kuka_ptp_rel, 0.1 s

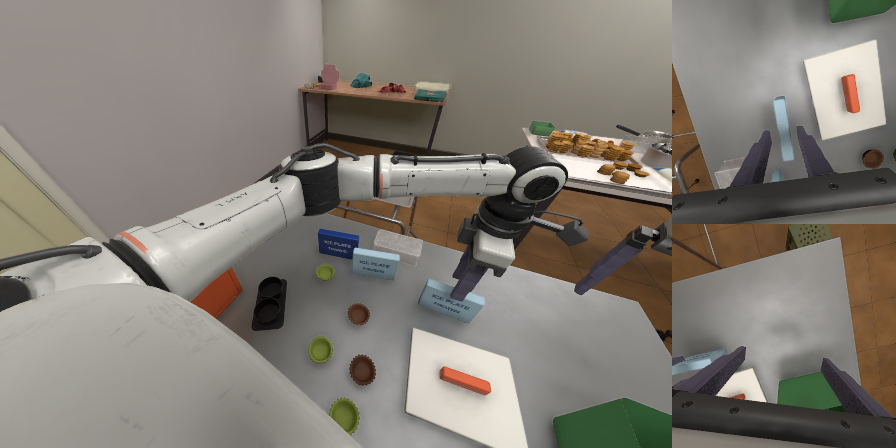R joints 98 36 -90 74 -85 96 -131, 558 -241 182, 0 0 -100, -19 -98 0, 128. L joints 85 6 -82 69 82 -96 -17, 513 -5 112, 0 0 -100, -99 -17 0, 44. Torso joints 345. Base. Camera 139 49 522, 61 44 -66, 58 -81 0

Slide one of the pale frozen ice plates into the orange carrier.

L: PTP_REL {A1 -0.53, A2 0.10, A3 -0.22, A4 0.19, A5 -0.38, A6 0.43, A7 0.08}
L: GRIP(42.3)
